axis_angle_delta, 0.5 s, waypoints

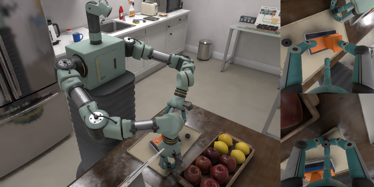R 609 -133 34, 0 0 -100, -90 -43 0, 19, tips 0 -21 146, 13 8 145, -14 8 145. L 518 13 108, 8 -57 -82, 11 -81 57, 64, tips 0 40 147, 35 -20 147, -34 -20 147. Base. Camera 910 -665 798, -55 63 -55, 76 65 -1

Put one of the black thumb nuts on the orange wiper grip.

right position: -7.8 4.9 4.9; rotation: 0.00 -0.03 -1.00 9.0; gripper: 0.5; thumb: 0.0 1.0 -0.4; index: -0.9 -0.7 -0.5; middle: 1.0 -0.5 -0.5
left position: -0.1 0.0 0.0; gripper: 6.4; index: 0.0 0.0 0.0; middle: 0.0 0.0 0.0
base: 0.0 0.0 0.0
